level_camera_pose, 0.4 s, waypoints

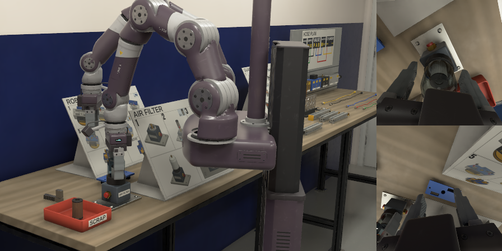R -307 416 1804, 1 100 1, 3 -1 100, 54. L -203 497 1603, 1 100 0, 29 0 -96, 80. Base. Camera 595, 1 21 98, 100 -3 0
R423604701501600501503499600054 L449624651501600500529500404080 B500500500

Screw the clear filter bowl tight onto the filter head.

L449613651501600500528500404080
